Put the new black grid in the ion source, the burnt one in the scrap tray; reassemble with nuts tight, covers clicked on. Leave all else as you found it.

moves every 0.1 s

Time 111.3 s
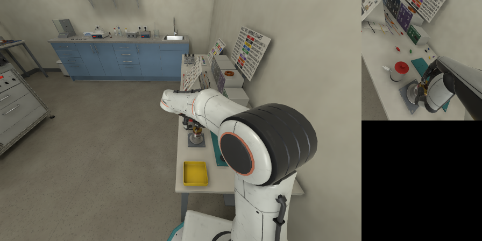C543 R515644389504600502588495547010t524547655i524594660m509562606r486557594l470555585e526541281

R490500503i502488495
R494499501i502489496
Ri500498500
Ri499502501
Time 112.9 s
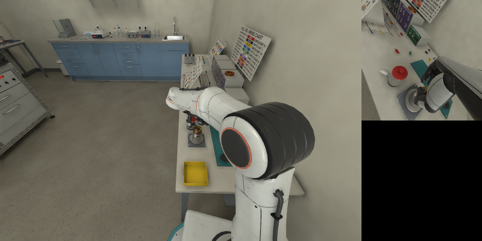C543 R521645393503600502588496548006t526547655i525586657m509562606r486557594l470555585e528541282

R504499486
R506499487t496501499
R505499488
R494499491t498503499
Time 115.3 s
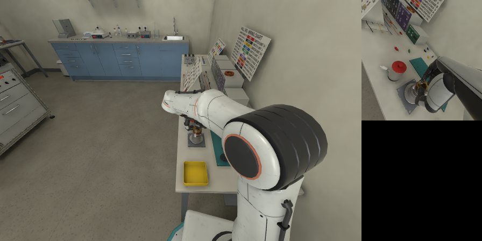C543 R518644388504600502588495547008t524548655i524591658m509562606r486557594l470555585e527540279

R488500505i501493498
R488500504i502491497
R492500504i502489496
R510500509i501490496
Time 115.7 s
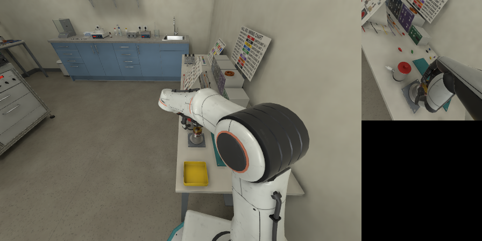C543 R514644391504600502588496547005t524547655i526585656m509562606r486557594l470555585e526542282

R528498514i500499499
R525499505i499502501
R510499492i499503502
R503499486i499502501
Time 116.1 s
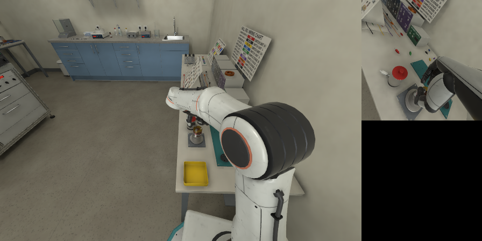C543 R521644393503600501588496548004t525547655i526584656m509562606r486557594l470555585e528541282

R504499486
R507500486i500501500
R504499489t498502499
R494499491
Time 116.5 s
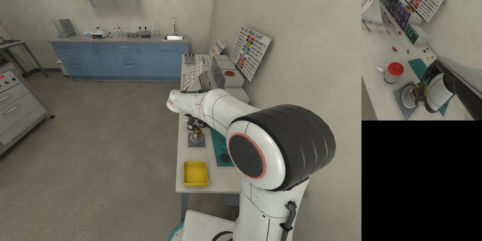C543 R523644388504600502588496547005t524547655i525585656m509562606r486557594l470555585e529539278

R483498494
R484499500t501500500
R491500506
R491500507
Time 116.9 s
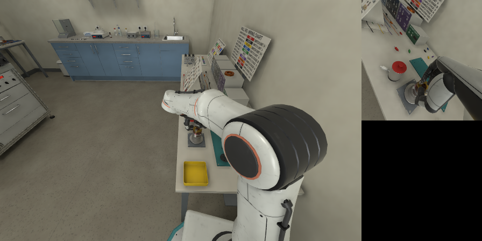C543 R518644388504600502588495547008t524548654i524591658m509562606r486557594l470555585e527540279

R489500504i501494498
R488500503i501492497
R492501503i501490496
R506500505i501494497
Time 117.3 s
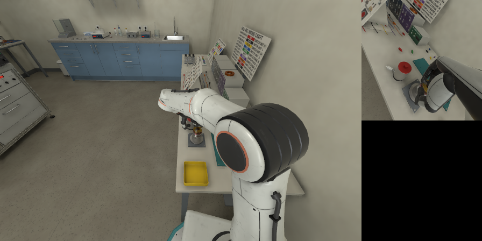C543 R514644391504600502588495547005t524547654i525585656m509562606r486557594l470555585e526542282

R518501505i499500500
R518501497i499502501
R511500489
R506498490i500502501
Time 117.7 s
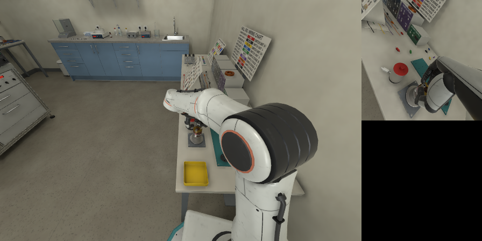C543 R519645390504600502588496547005t525548654i525585656m509562606r486557594l470555585e528541281

hold
hold
hold
Rt500505500i500495500
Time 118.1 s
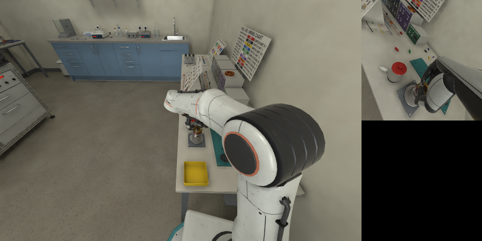C543 R520645389504600502588496547005t525548654i526586657m509562606r486557594l470555585e528540280

hold
Ri500495500
Rt500503500i500500499
Rt500499500i500498499
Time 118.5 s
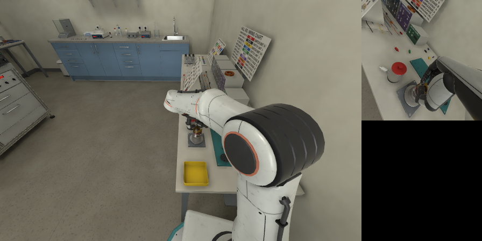C543 R520645389504600502588496547000t525552655i525583657m509562606r486557594l470555585e528540280

Rt500502498i501494497m500500497r500500498l500500498
Rt501505497i502491496m500499495r500500496l501500496
Rt501507496i502490495r500500496
Rt501507497m500500495r500500496l501501496
